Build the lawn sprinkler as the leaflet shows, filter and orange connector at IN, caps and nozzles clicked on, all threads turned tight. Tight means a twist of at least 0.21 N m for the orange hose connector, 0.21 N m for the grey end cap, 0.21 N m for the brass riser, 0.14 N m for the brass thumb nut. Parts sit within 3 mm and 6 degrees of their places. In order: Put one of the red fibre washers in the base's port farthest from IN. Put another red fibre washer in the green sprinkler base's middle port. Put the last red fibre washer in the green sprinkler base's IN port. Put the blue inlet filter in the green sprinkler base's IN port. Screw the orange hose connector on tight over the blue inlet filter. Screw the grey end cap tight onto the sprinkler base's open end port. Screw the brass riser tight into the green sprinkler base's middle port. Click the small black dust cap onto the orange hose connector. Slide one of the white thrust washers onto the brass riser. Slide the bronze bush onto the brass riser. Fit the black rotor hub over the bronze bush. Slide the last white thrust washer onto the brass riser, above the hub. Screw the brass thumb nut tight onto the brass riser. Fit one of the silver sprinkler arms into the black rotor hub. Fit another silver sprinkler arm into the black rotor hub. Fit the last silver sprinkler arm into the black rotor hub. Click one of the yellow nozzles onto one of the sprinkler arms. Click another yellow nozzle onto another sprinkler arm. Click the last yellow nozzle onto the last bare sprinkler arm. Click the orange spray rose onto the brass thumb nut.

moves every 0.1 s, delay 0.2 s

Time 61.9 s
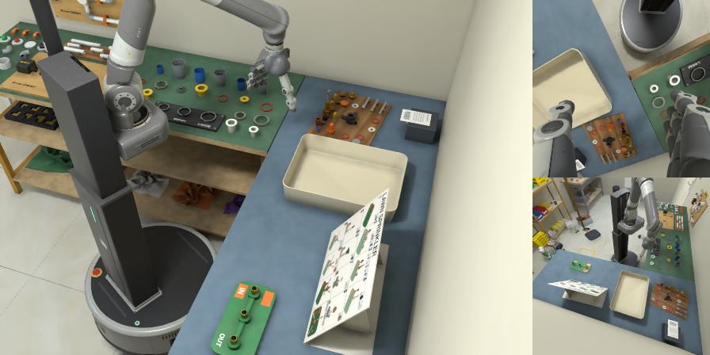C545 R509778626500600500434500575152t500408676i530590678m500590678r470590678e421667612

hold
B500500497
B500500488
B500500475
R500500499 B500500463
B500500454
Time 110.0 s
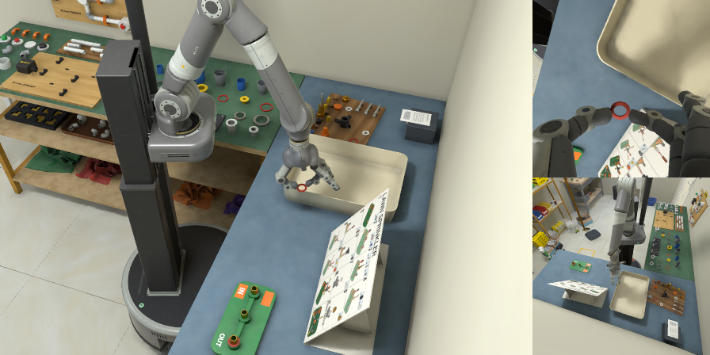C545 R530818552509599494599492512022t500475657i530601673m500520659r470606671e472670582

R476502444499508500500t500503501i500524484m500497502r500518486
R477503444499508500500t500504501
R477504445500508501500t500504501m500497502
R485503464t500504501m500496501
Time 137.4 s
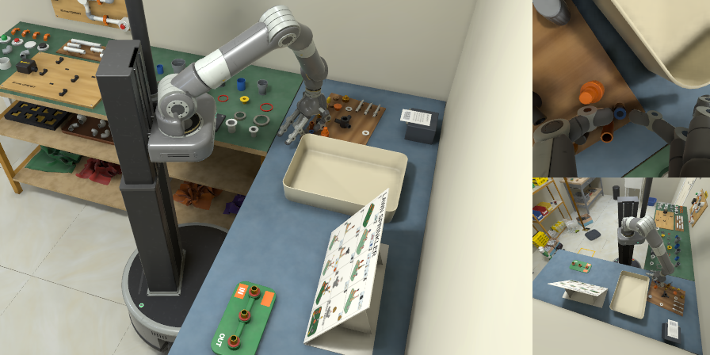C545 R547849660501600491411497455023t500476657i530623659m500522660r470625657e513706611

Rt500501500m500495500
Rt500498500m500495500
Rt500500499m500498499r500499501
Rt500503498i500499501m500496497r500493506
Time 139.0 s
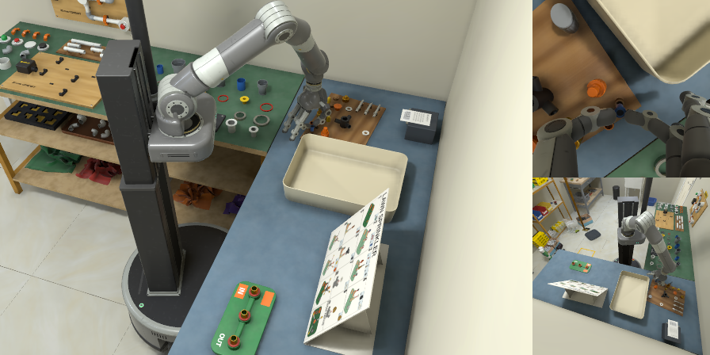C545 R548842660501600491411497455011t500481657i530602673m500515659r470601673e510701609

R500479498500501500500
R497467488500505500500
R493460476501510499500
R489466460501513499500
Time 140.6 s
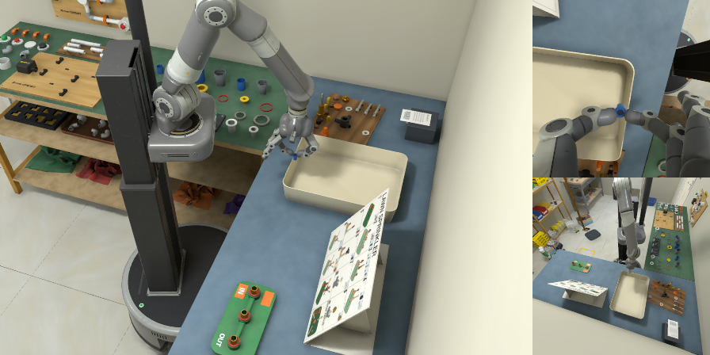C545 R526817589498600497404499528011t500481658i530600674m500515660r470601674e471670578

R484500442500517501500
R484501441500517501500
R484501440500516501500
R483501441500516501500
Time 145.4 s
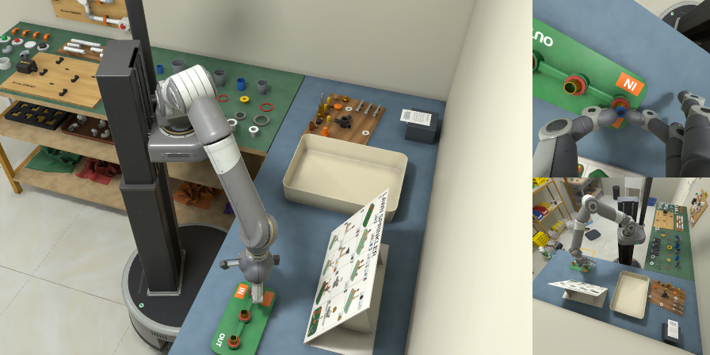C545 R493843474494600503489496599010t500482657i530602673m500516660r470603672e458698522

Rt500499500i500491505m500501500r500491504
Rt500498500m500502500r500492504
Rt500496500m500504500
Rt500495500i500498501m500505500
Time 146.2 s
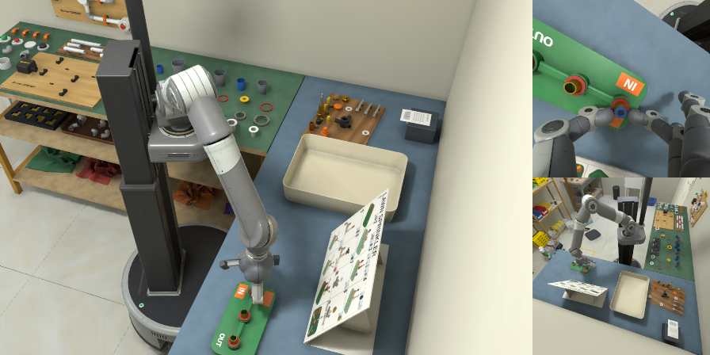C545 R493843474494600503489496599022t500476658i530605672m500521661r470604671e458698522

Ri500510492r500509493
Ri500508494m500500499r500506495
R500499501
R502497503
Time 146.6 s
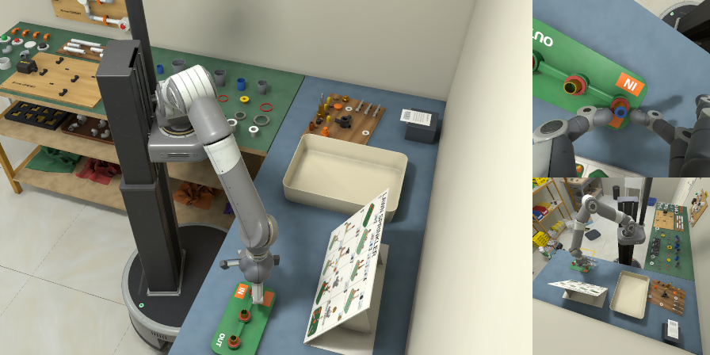C545 R493843474494600503489496599025t500475657i530621660m500523661r470622659e458698522

R506493506r500501499
R514488513i500502498
R521485519
R519486517
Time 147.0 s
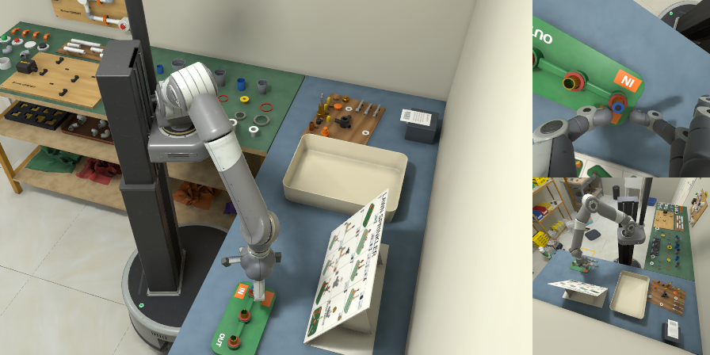C545 R495841476494600503489496599025t500475657i530622659m500523660r470624657e458697523

R513491512500500500500
R506495505
hold
hold
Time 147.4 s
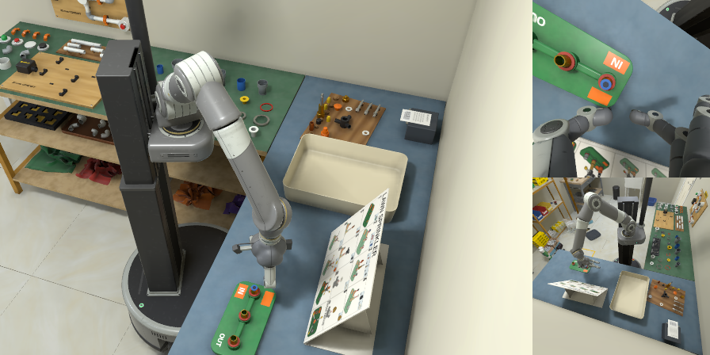C545 R503835483495600503489497599025t500475657i530623659m500523660r470624657e461693528

hold
Rt500497503m500503503
Rt500484514m500517513
Rt500462521m500541520
Rt500445517m500553516
Rt500447506m500546506
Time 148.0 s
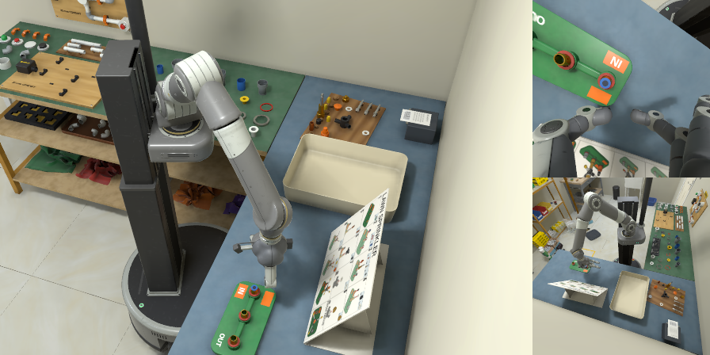C545 R503835483495600503489497599032t500472661i530623659m500527664r470624657e461692528

Rt500467500m500532499
Rt500481496m500516497
hold
hold
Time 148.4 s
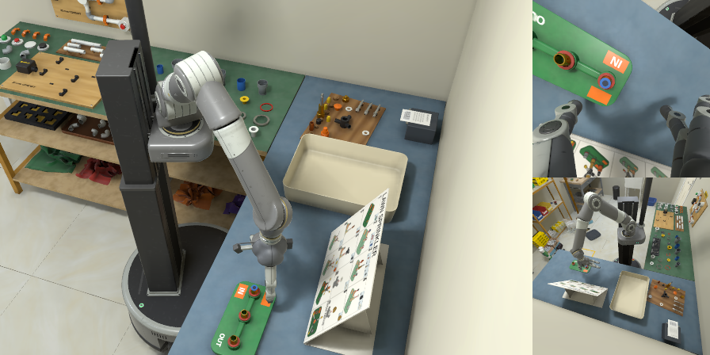C545 R503835483495600503489497599145t500415678i530623659m500583680r470624657e461692528

R501494503500499500500t500506499i500502498m500492500
R502486508500498500500t500511499m500488500
R507479524501497500500t500511500m500488500
R513477541502495500500t500510500m500489500
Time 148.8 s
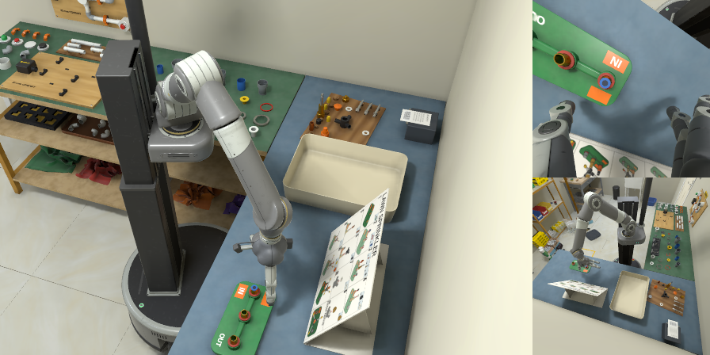C545 R503834483495600503488496599152t500410676i530623659m500588678r470624657e461692529

R517479550502494501500t500508500m500489500
R518483554502494501500t500507500m500489500
R518487556503494500500t500506500m500489500
R518490557503494500500t500506500m500489500
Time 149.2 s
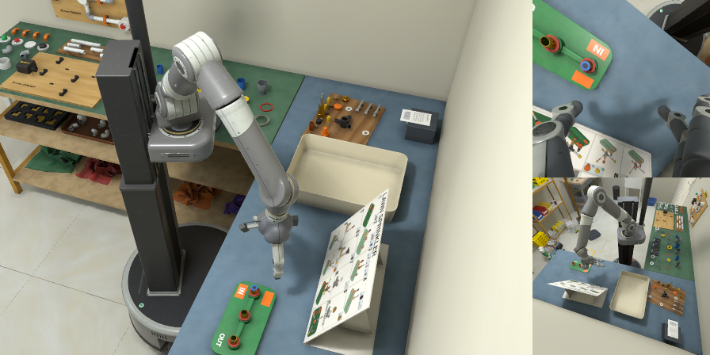C545 R508825499494600504481495598126t500423676i530622660m500573678r470624657e461683539

R518492557503494501500t500507500m500488500
R519493557503494501500t500508499m500488500
R519494556503494500500t500509499m500488500
R518495557503494500500t500509500m500488500
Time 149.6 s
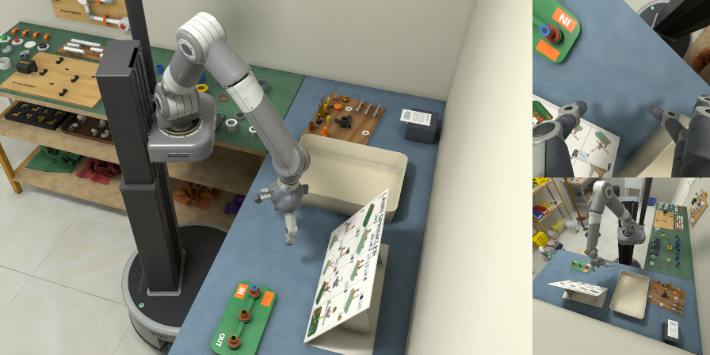C545 R516820524493600507472492596106t500430677i530622660m500559678r470624657e463677549

R519495557503494500500t500509500m500488500
R519496557503494500500t500509500m500488500
R518498557503494500500t500510500m500488500
R518499558503494500500t500509500m500489500
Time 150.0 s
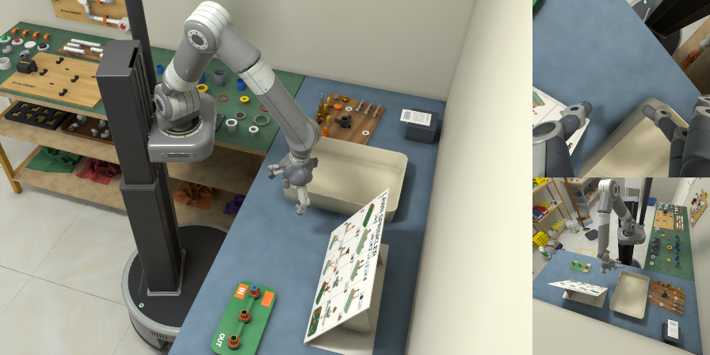C545 R525818549492599509464488592083t500439676i530622660m500545678r470624657e467675558

R519499558503494499500t500511500m500495500
R519499557503494499500t500511500m500495500
R519500557503494500500t500512500
R519501557502495500500t500512500m500498500
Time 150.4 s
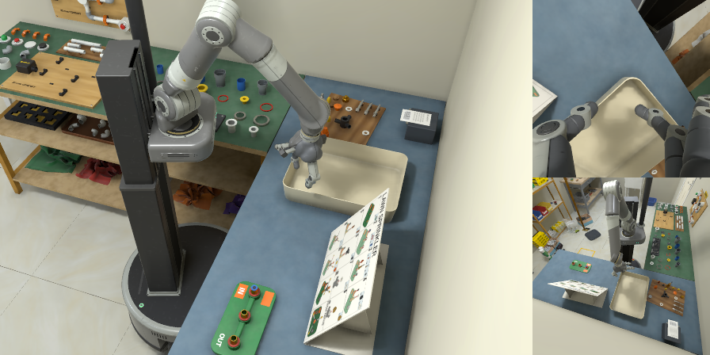C545 R533817574491599512455485588060t500449676i530622660m500533678r470624657e473675564

R519502557502496499500t500508500
R519502557t500504499i500502498m500492498r500499502
R518503557t500503500i500503497m500500499r500501500
R519504557t500505499i500502498m500495499r500499501
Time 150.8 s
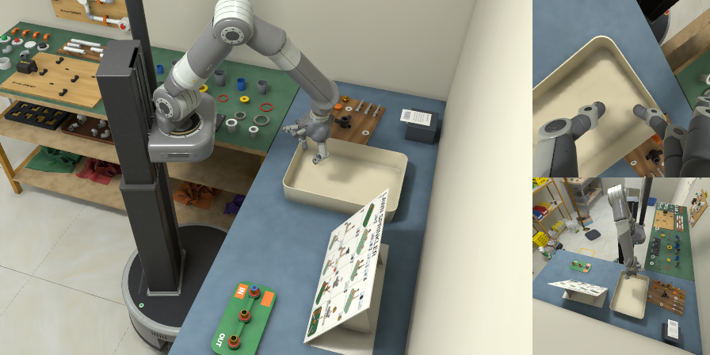C545 R542817600491599514449483584046t500462676i530622660m500531678r470624657e483678570

R519506557t500511498i500499500m500488497r500495505
R518508556t500501500i500504497m500500501r500499500
R518510556t500501500m500506501r500504496
R518512555t500498501i500503497r500504496
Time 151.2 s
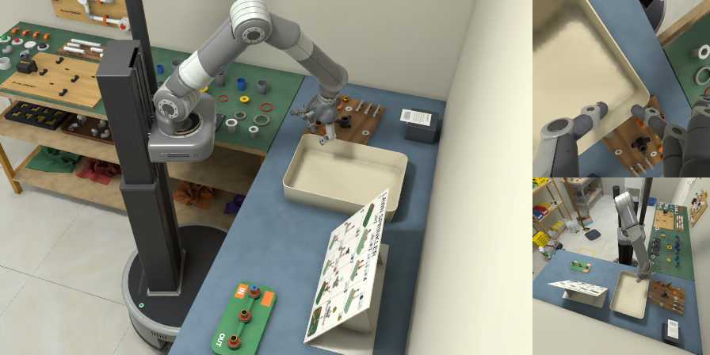C545 R551819625491599514448483584035t500467675i530620661m500525677r470622660e494684580

R517517552i500505496
R514522545i500504496
R509520529i500505496
R505515513i500505496
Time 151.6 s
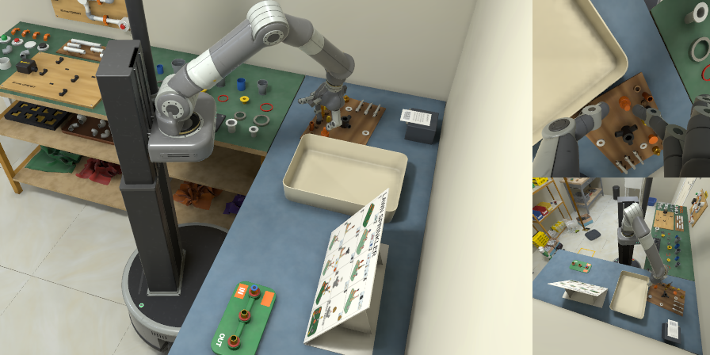C545 R559825650490599514448483584039t500468676i530620661m500530678r470624657e505694593

R502507502
Ri500501499
Ri500501499
hold
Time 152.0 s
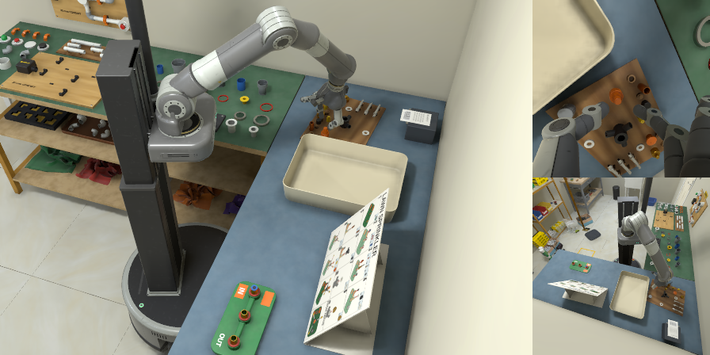C545 R561832658491599514448483584040t500467676i530624658m500531678r470624657e511700599

R500502499
R500510500
R499520500
R500527500
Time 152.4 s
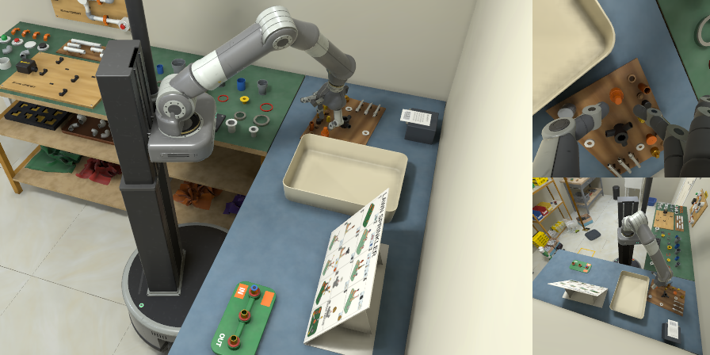C545 R562832658491599515448483584040t500467676i530623658m500531678r470624657e511700599

R500529500
R500523500
R500515500
R500507500
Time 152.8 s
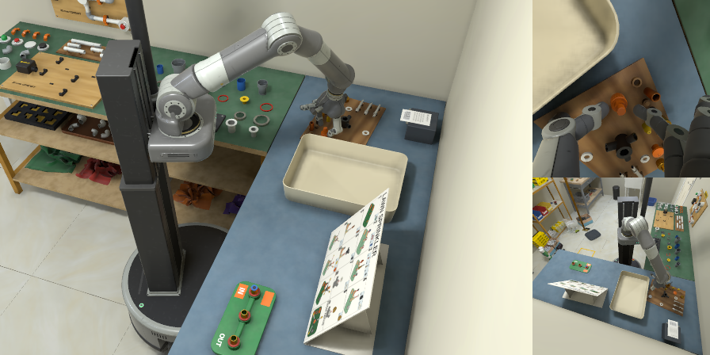C545 R561843658491598515448483584040t500467676i530623658m500531678r470624657e515706600

hold
hold
Rt500504500m500496500
hold
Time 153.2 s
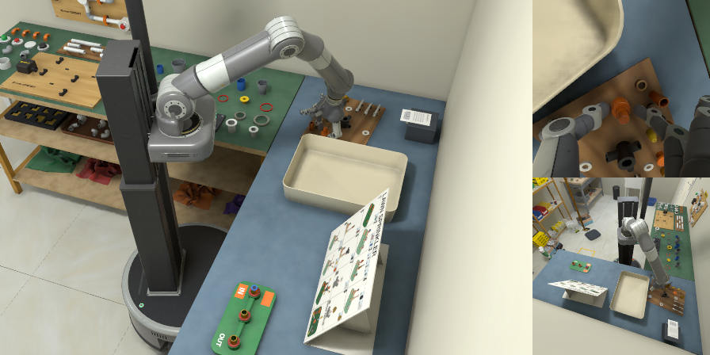C545 R562847658491599515448483584039t500468676i530623658m500531678r470624657e516709601

Rt500504500m500496500
Rt500504500m500496500
Rt500504500m500496500
Rt500504500m500496500
Rt500502500i500501499m500496499
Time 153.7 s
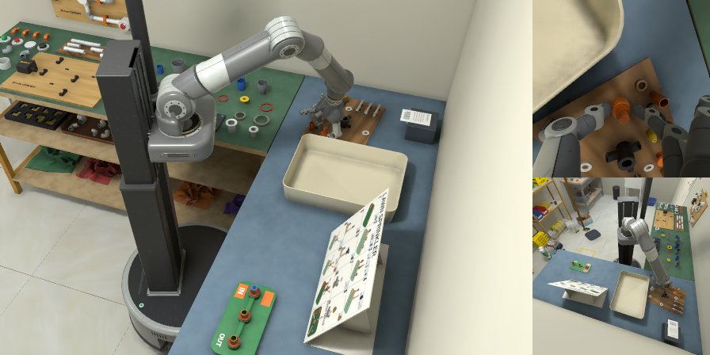C545 R562847658491599515448483584031t500472676i530623658m500526678r470624657e516709601

Rt500507498i500498502m500487496r500495504
Rt500513495i500494505m500478492r500493506
Rt500514494i500491507m500478491r500492506
R500499500t500516495i500490507m500478492r500492506
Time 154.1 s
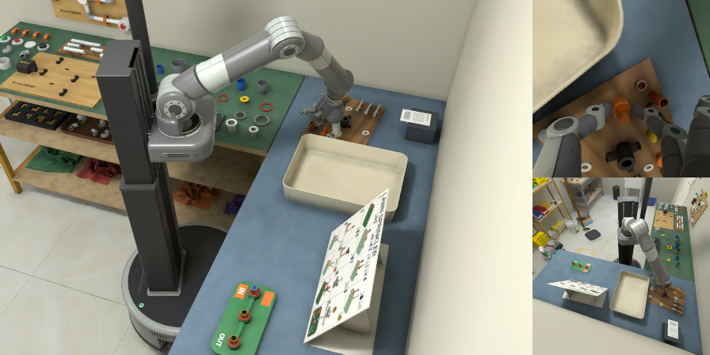C545 R561847658491599515448483584028t500473676i530623659m500525678r470624658e516709601

R500496500i500493505r500492506
R500491500m500478492r500492505
R500485499i500501499r500492505
R500481499r500492505
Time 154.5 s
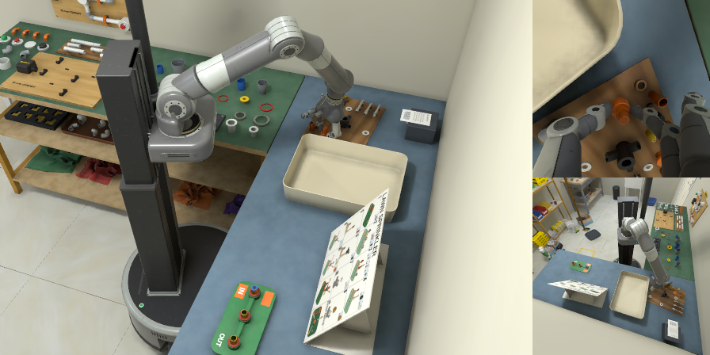C545 R561846658491599515448483584026t500474675i530608670m500523677r470614665e516708601

R500487500i500502498r500492505
Rr500492504
R500500500r500492504
Rr500493504
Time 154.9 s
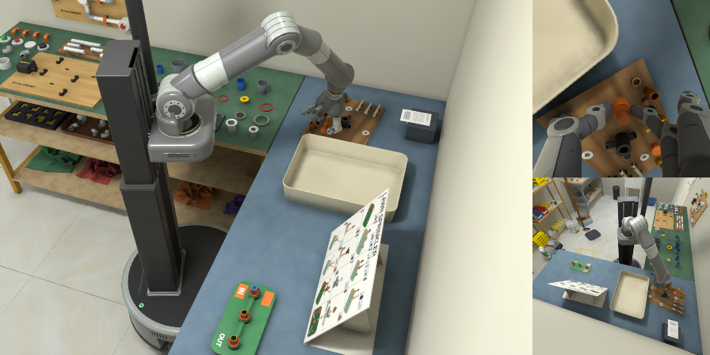C545 R561840658491599515448483584026t500474676i530603673m500524677r470605671e513704600

R500498500
R500493500
R499485497
R494474483500501500500
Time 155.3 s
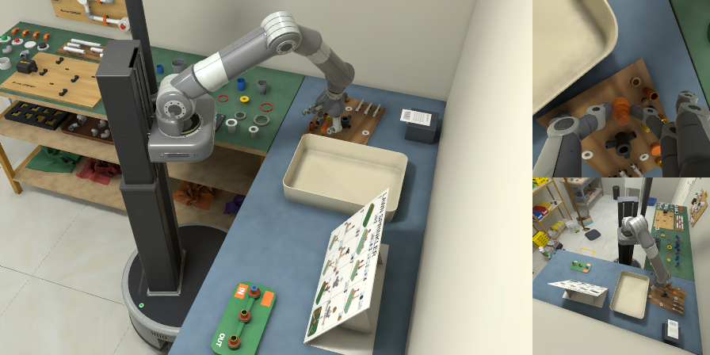C545 R561840658491599515448483584026t500474676i530602674m500524677r470596676e513704600

R488466468500503500500
R484469454500503500500
R481476447499503501500
R480482444499503501500
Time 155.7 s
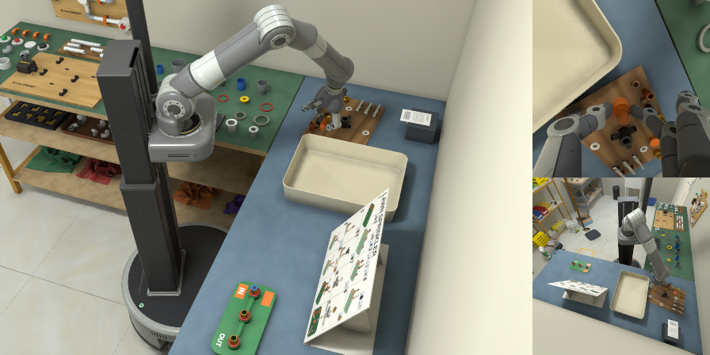C545 R559829651492599515450483585026t500474676i530602674m500524677r470595676e507695594

R480485443500504501500
R479487442500504501500
R479489442499503501500
R479491442499503501500
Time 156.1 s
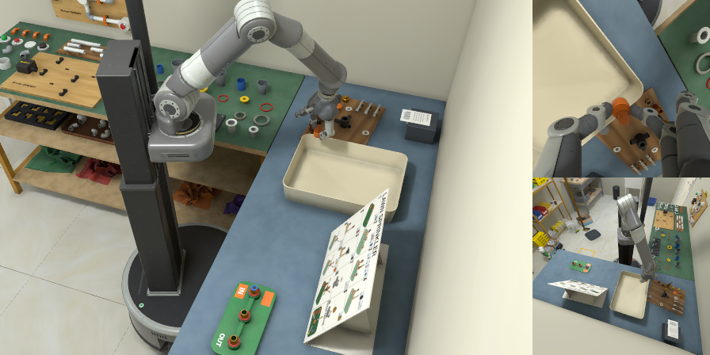C545 R550820627493599515454484587026t500474676i530602674m500524677r470595676e494683581

R479492442499503501500
R479493442499503501500
R479493442499504500500
R480494442499504500500
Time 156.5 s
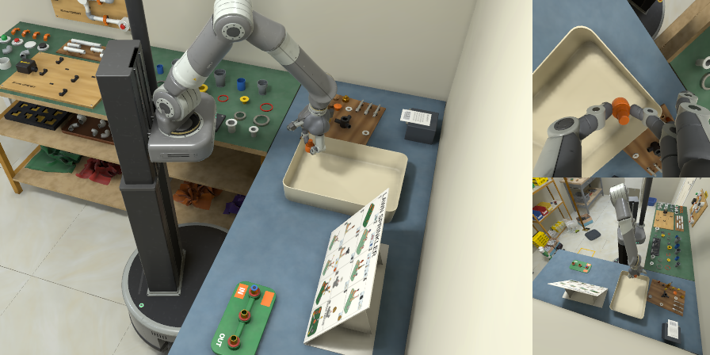C545 R540816601493599515459484590026t500474676i530602674m500524677r470595676e480676571

R479496442499503501500
R479497442500503501500
R480497441499503500500
R479498441499503500500
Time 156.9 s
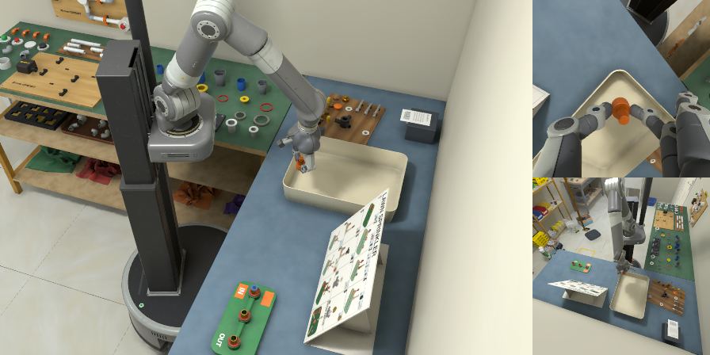C545 R531814576494599514463484592026t500474676i530602674m500524677r470595676e468672565

R479499442499504501500
R480500441499504501500
R479501442499503500500
R479502442499503500500
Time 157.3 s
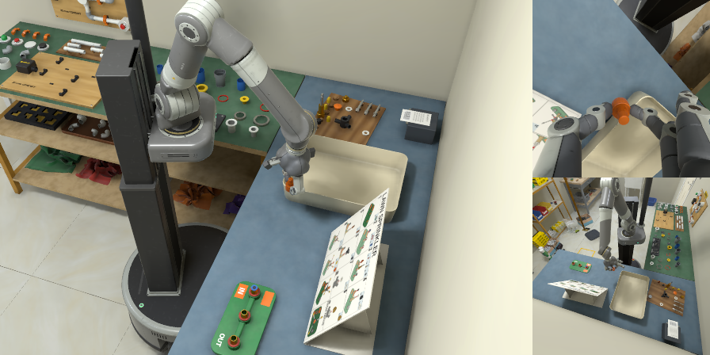C545 R521813550495599515468485594026t500474676i530602674m500524677r470595676e460672559

R479503442499503500500
R479505442499504500500
R480506442499504500500
R480508443499503500500
